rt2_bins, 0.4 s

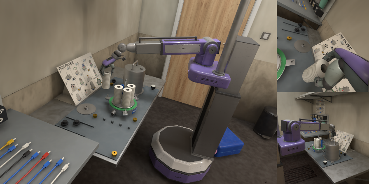R 745 227 905, 0 0 -100, 79 61 0, 51, tips 15 13 122, 24 80 123, 6 80 123, -8 28 65, -17 31 57. Base. Camera 292 1534 1555, 13 -86 -49, -97 -22 14

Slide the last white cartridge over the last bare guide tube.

0 69 156 187 128 129 128 156 128 128 128 128 128 128 128 128 128 128 128 128 128 128 128 128 128 128
